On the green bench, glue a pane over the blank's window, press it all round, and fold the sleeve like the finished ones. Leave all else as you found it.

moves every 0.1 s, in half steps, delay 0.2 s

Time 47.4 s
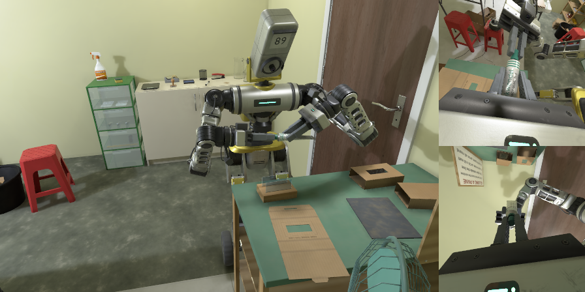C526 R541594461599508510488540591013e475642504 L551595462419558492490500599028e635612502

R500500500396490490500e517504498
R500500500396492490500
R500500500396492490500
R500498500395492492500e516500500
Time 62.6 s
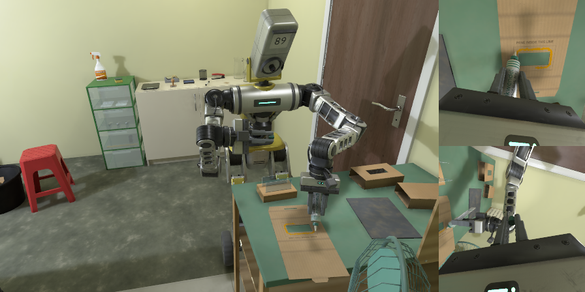C526 R540594461599509509504411546013e486644503 L571648431496599484403500522028e620604494

L499500514
L499500514
L499500514
L501500515
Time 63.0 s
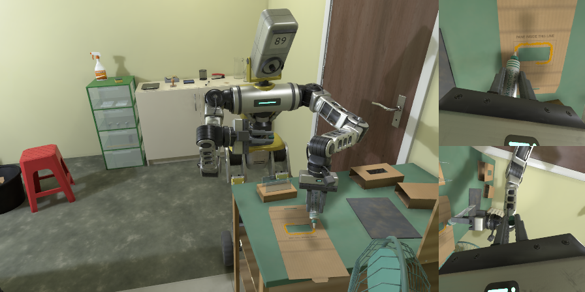C526 R540594461599509509504411546013e486644503 L571648434496599484403500522028e622604494

L501500515
L499500514
L499500514
L499500512
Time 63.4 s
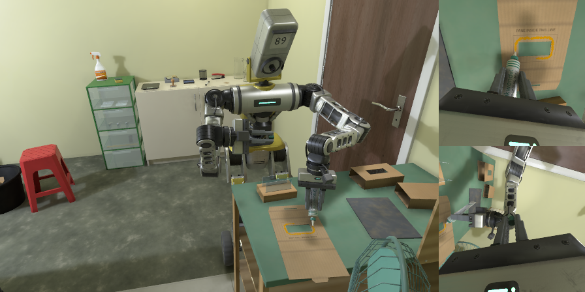C526 R540594461599509509504411546013e486644503 L571649437496599484403500522028e624605495

L501498513
L501498515
L500500516
L494500509
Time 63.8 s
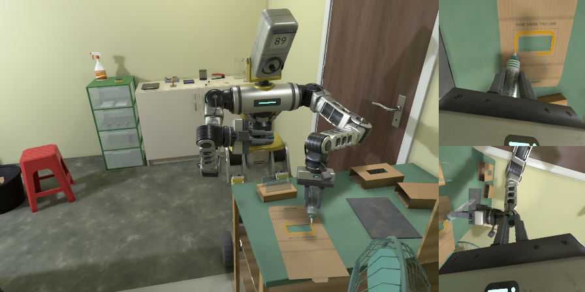C526 R540594461599509509504411546013e486644503 L571648440496599484403500522028e626606496

L490500500
L490500498
hold
hold
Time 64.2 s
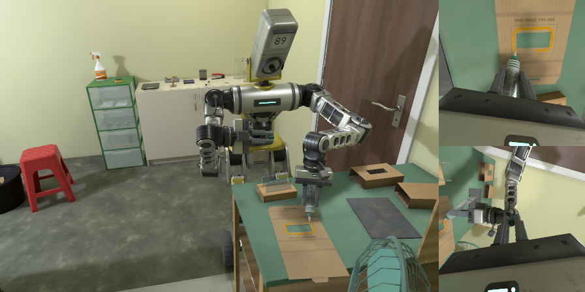C526 R540594461599509509504411546013e486644503 L569649441496599485403500522028e625606496

hold
L494498499
L490498500
L485500501
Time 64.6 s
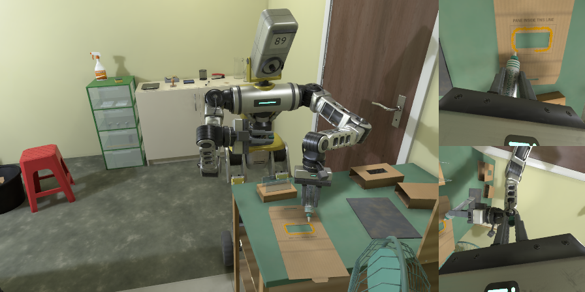C526 R540594461599509509504411546013e486644503 L569649441496599484403500522028e625606496

L486500499
L486500499
L488500499
L488500499
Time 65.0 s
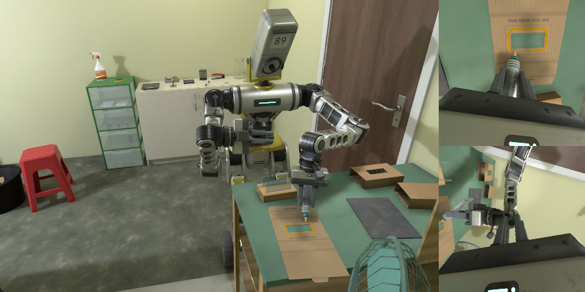C526 R540594461599509509504411546013e486644503 L566648441496599485403500522028e623606495

L486498499
L485498501
L487500501
L488500499
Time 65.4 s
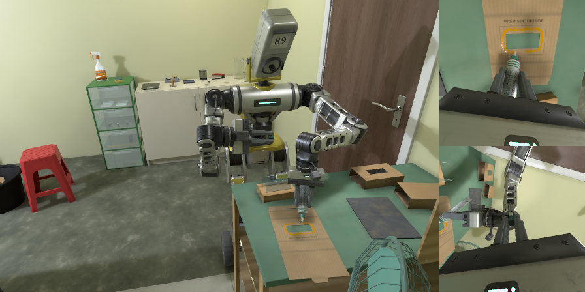C526 R540594461599509509504411546013e486644503 L563648440496599485403500523028e621605494

L486500499
L486498499
L486500499
L488500499
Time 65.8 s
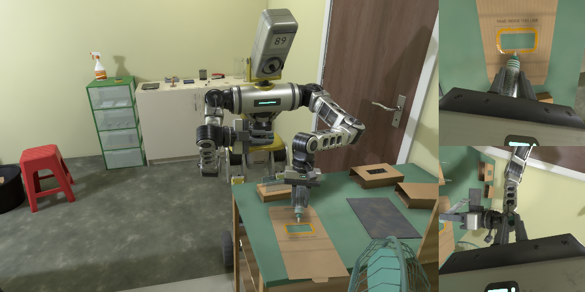C526 R540594461599509509504411546013e486644503 L560648440496599485403500523028e618605494

L487500501
L485500501
L488500499
L492500500
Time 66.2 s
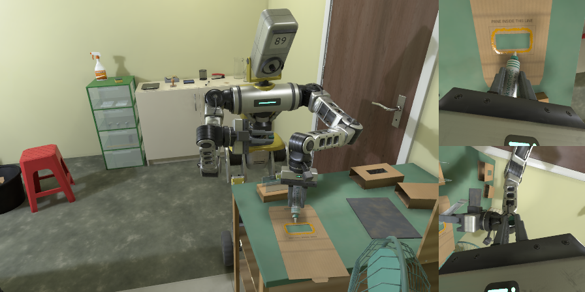C526 R540594461599509509504411546013e486644503 L558648440496599485403500522028e616605493

hold
L500500500
hold
L500500500500500500509
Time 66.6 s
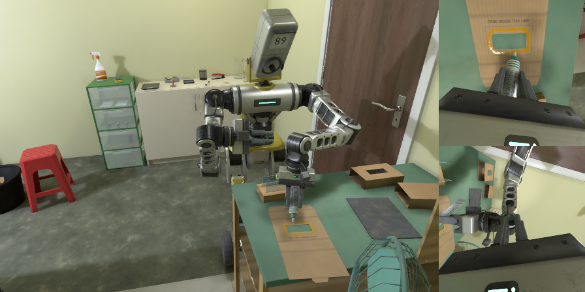C526 R540594461599509509504411546013e486644503 L556649440496599484403500522028e614605493

L494498501
L490498500
L488496499500500500509
L488492499
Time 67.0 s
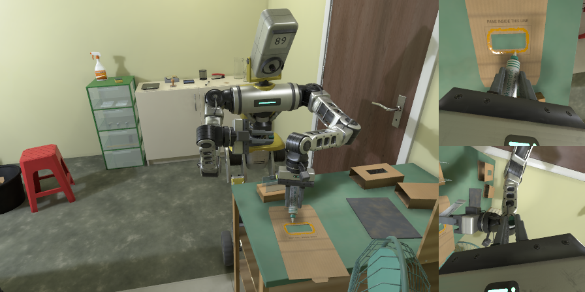C526 R540594461599509509504411546013e486644503 L555648440496599484403500523029e614605493

L490482500
L492470500500500500509
L499458504501504504500
L504448509503510513500
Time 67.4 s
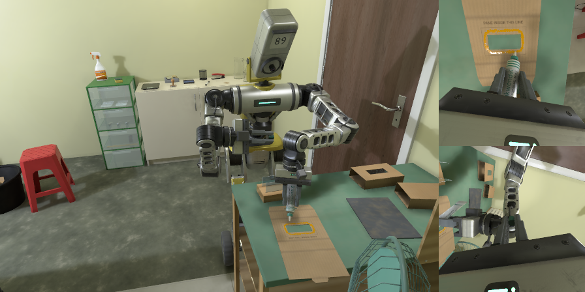C526 R540594461599509509504411546013e486644503 L553646440496599484403500523029e612604492

L510442517503518523500
L513440524505526534500
L516442528507532543500
L519442533507536549500
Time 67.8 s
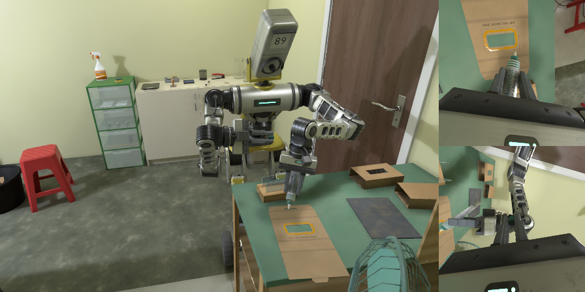C526 R540594461599509509504411546013e486644503 L554634443483598487406488532029e616601493

L522444538507538551500
L522442538506540553500e542536524
L522442538508540553500
L524442538509540551500
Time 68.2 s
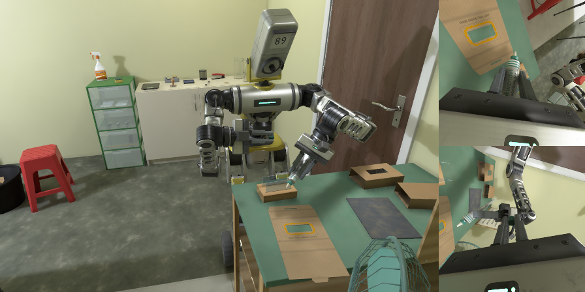C526 R540594461599509509504411546013e486644503 L559622450447585500428455554029e630605497

L526440539507540551500
L526438537507538549500
L517444533506534545500
L504450528506528536500
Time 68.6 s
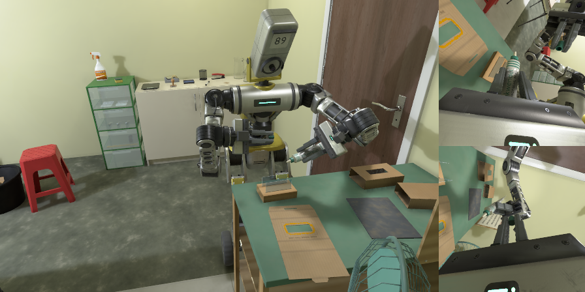C526 R540594461599509509504411546013e486644503 L564609458422559523469432567029e635611501

L485458519504520526500
L471466510503512515500
L467474503501506506500
L467482499
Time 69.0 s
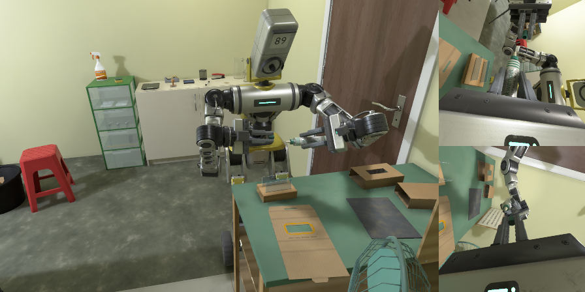C526 R540594461599509509504411546013e486644503 L563599463417538540499426567029e632613501

L476490499
L486496499
L494498499
hold
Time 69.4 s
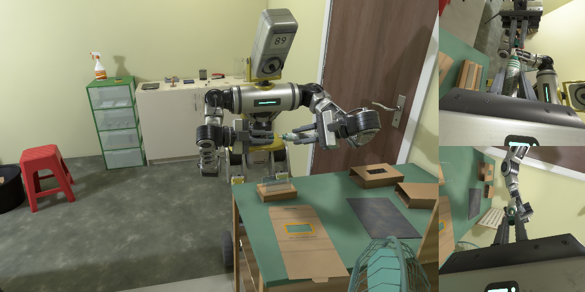C526 R540594461599509509504411546013e486644503 L557595463417537541501426567029e628611498

hold
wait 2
L496498499
L490498500500498500500
L484498498
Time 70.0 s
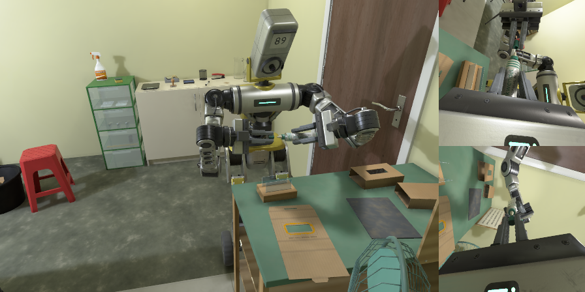C526 R540594461599509509504411546013e486644503 L557595463417537541501426567029e627611498

L480500499500498502500
L480498499496498501500
L484498498492498500500
L488498499484498498500
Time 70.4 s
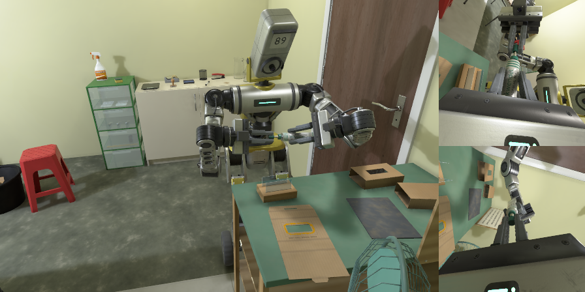C526 R540594461599509509504411546013e486644503 L553595463416536540500426568029e626611498

R500500500502500499500 L492500498476498499500
R500500500520502501500 L496500499469498499500
R500500500544504504500 L500500500466496498509
R500500500572506506500 L500500500464496498500
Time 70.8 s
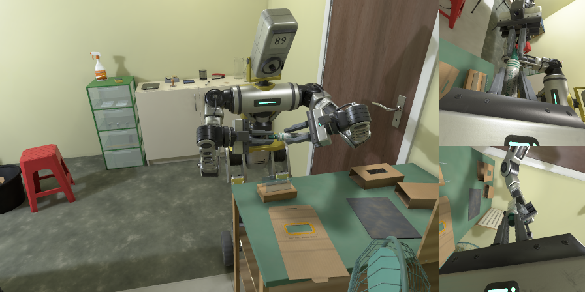C526 R540594461599508509504408540013e486644503 L551595463416544531498439579029e627611498

R500498500593508507500e496500499 L500500500466498498500
R500498500603510507500 L500500500466498498500
R500498500605510508500 L500500500466498498500
R500500500603510507500e491498502 L500500500466498498500
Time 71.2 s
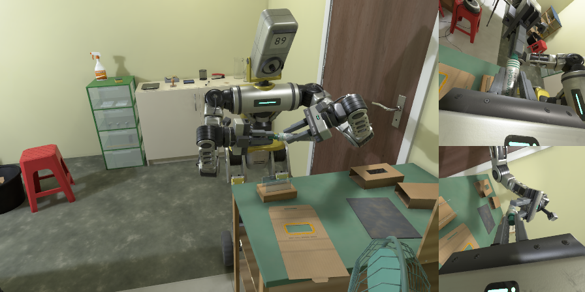C526 R540594461599509510510401488013e484644503 L551595463416551518495459591029e630611499

R500500500603508507500 L500502500467498499500
R500500500605508508500 L502500500471498500500
R500500500605510508500e492500500 L500500500478498499500
R500498500605510508500
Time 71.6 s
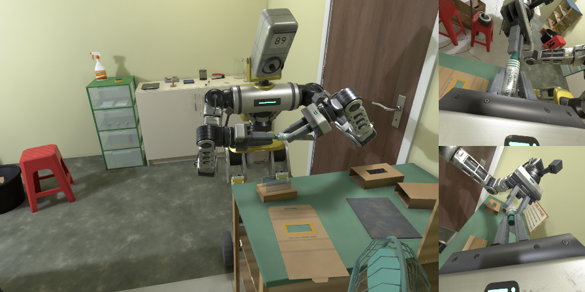C526 R540594461599509510513447416013e481643503 L551595463417555502493486599029e634612501

R500498500605510508500
R500500500605510508500e487498501
R500500500605510508500
R500500500605508508500
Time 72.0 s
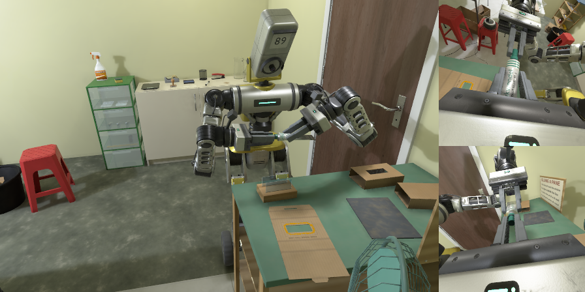C526 R540594461599509510508512401013e479643503 L551595462417556498492491599029e635612501

R500498500603508507500e487496501 L500500500
R500500498603510507500
R500500500605510508500e487498501
R500500500605510508500
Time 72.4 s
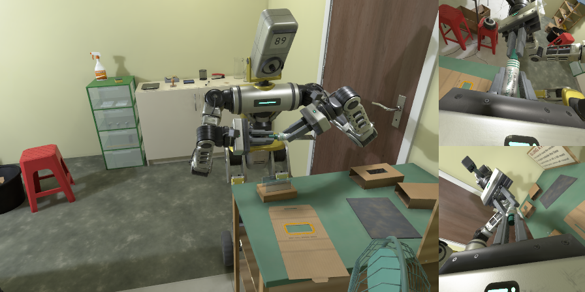C526 R540593461599509510500578437013e476642503 L551595462417556498492491599029e635612501

R500498500604510510500
R500498500605510508500e484494500
R500500500605508508500
R500500498605508508500
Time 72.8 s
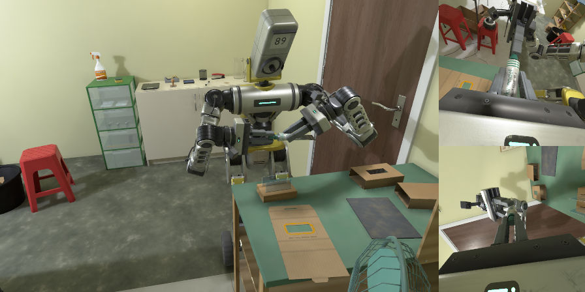C526 R541593461599509510490599510013e472641504 L551595462417556499492491599029e635612501

R500500498605510508500e483492502
R500500500603510507500
R500500500603510509500
R500500500604510510500e479490501
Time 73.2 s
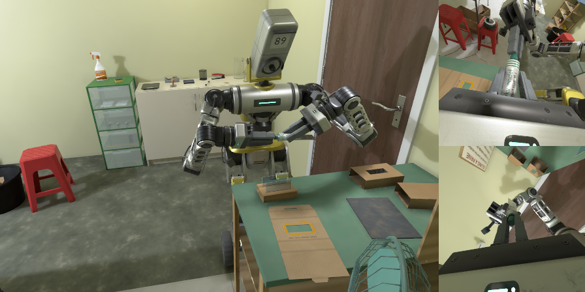C526 R541593461599508510487563577013e469640504 L551595462417556498492491599029e635612501

R500500500605510508500
R500500500605508508500
R500500500597508508500e479488501
R500500500563506504500 L500500500498500500500
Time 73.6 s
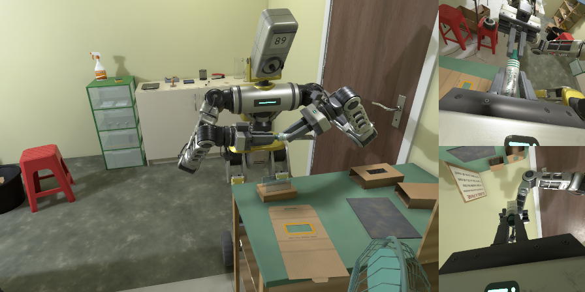C526 R541594461599509509491490599013e464638504 L551595462417556499492491599029e635612501

hold
hold
hold
R500498500500500500521 L500500500500500500507
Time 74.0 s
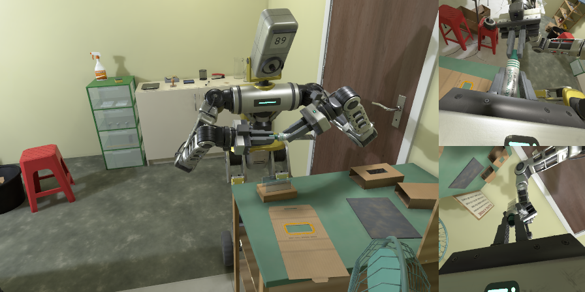C526 R541594461599508510495454589013e461636505 L551595462417556498492491599029e635612501

hold
R500500500
hold
R498500500
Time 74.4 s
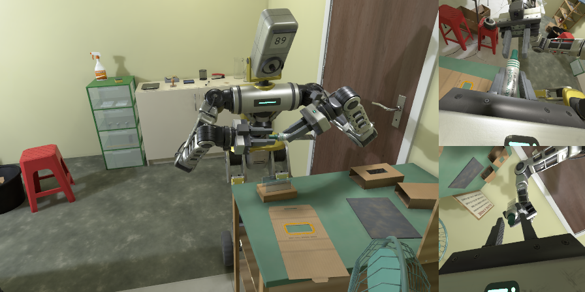C526 R541593461599508510495455589034e461636504 L551595462417556498492491599028e635612501

R496500499
R486500499
R474498498
R464498496491502502500 L505502497500498500500
R459498493478502505500 L513506495500494500500
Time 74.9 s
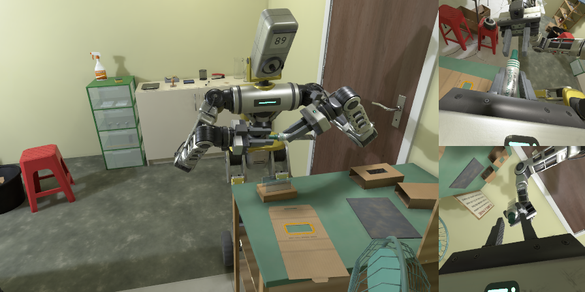C526 R539593461599508510495454589034e461636505 L551595462417556498492491599028e635612501

R461500489461504509500 L527516488500486500500e519516515
R473502484444508512500 L544526479498476500500e533522526
R484506482428508516500 L564536472498468500500e548526540
R492506480417506522500 L582544466499460498500e559530555
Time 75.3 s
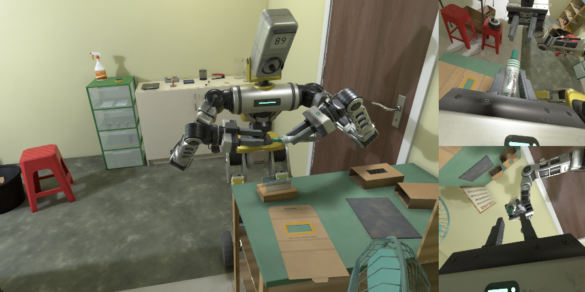C526 R530594458599516503501480598034e456634506 L556598460418556489482492598028e639615505

R497508479412506527500 L591552460499454498500e560528561
R497508479413504529500 L594554458497452497500
R495508478414500534500 L596554458497452497500
R494506480415496538500e495488495 L598554459497452497500
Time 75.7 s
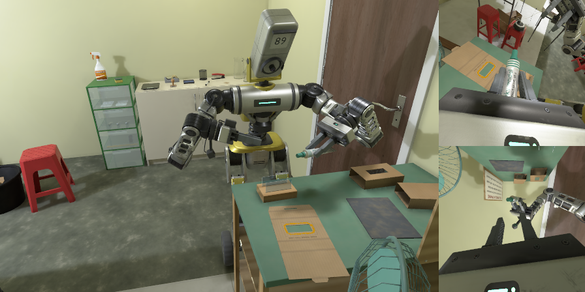C526 R529595455595527487503535593034e455633506 L573607453425557466455493589028e648620514

R496506481418494543500 L598554459499452498500
R496508481421492548500 L597554461499454498500
R492508480423490550500 L599554461497452497500
R492506480426486553500 L601554462497452497500
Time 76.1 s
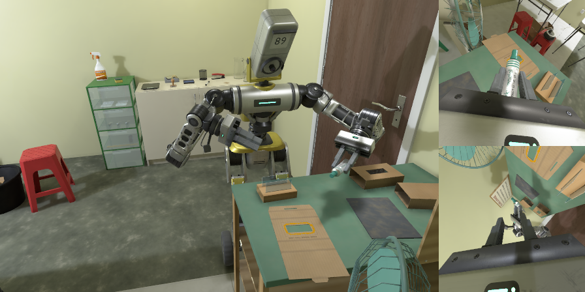C526 R528596450586540468483582555034e453630505 L594619444443557441427496568028e658623528

R492506480429484558500 L599554463497452497500
R492506480432484562500 L599554463496452499500
R492506480436482563500 L590554467496456499500
R492506482440480566500 L576558474499464498500
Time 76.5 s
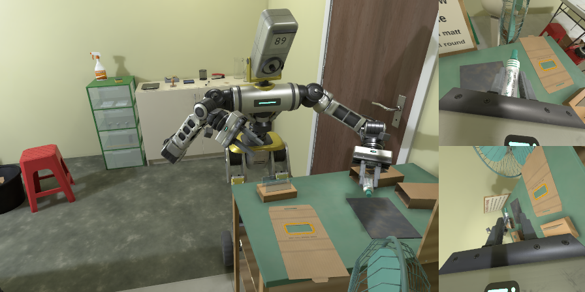C526 R526598446572550452445583503034e450625504 L615631436468556424408499538028e663625538

R492506482445478569500 L555560482500474498500
R492504482451478569500 L536560488500482500500
R493504484459480562500 L518556494
R493504488465484554500 L504550499
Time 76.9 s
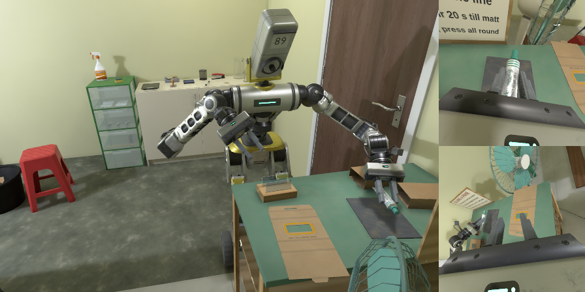C526 R525599442554556437416540463034e447617501 L630643432487556418401500515028e662630542

R494502492475488537500 L500538500
L500526500
R500500498 L500514500
L500506502500498500500
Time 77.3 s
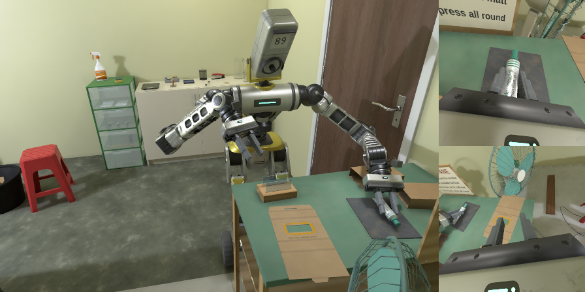C526 R523600439542557429414500449034e447612499 L632653431489555417401500513028e660634544

hold
L498498500
hold
L500500500500500500519
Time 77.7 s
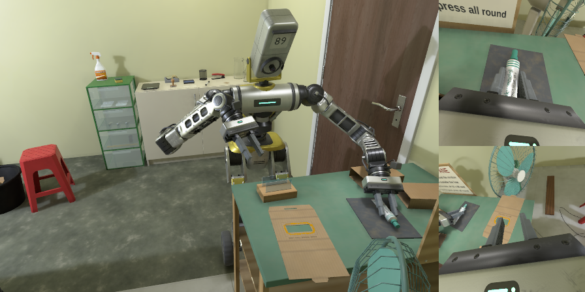C526 R524600439542557429414500449034e447612499 L632654431490555417401500512028e659635545

hold
hold
hold
L500498500
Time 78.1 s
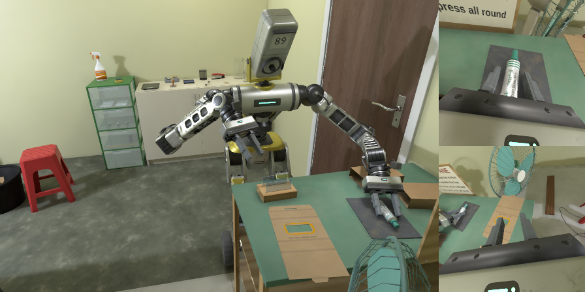C526 R524600439542557429414500449034e447612499 L632654431490555417401500512047e659635545

L500494502
L501484506
L501472513
L502458519
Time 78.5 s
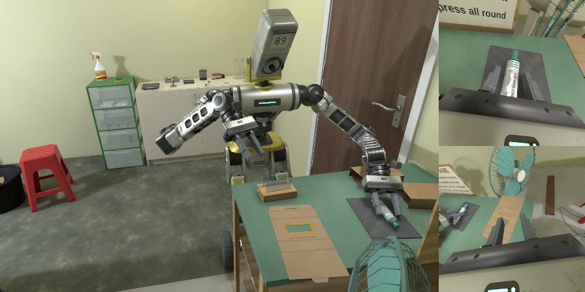C526 R524600439542557429414500449034e447612499 L632653431490555417401500512047e659634545

L499442524500502500500
L488434526500504500500
L476428525500504500500
L460428522500506498500
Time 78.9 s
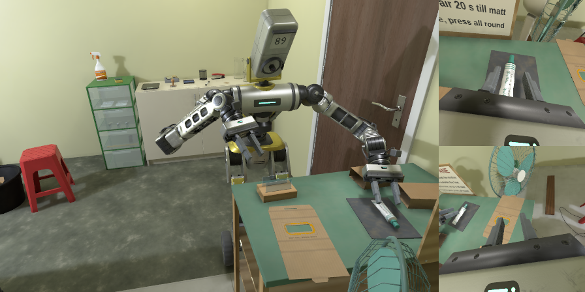C526 R524600439542557429414500449034e447612499 L632643436489555417401500513047e662631546

L445426518500510498500
L435428516502512500500
L431430515502512500500
L429430512502512500500
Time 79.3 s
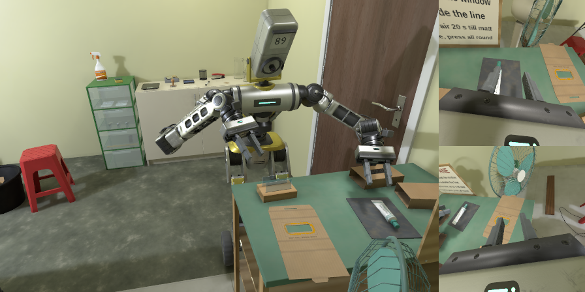C526 R524600439542557429414500449034e447612499 L622627440485555418402501518047e664627543

L427430512502512500500
L429432512502510500500
L433434513500510500500
L440442513500510500500
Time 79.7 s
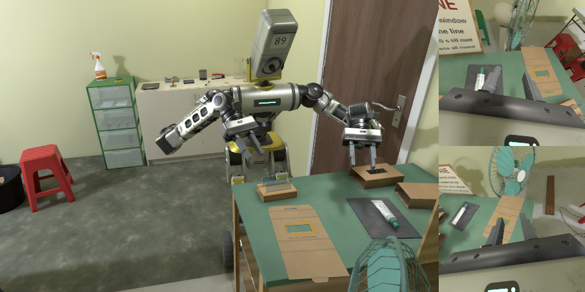C526 R524600439542557429414500449034e447612499 L607612443478557421404500527047e660624531

L450452511502508500500
L466466506502506500500
hold
hold
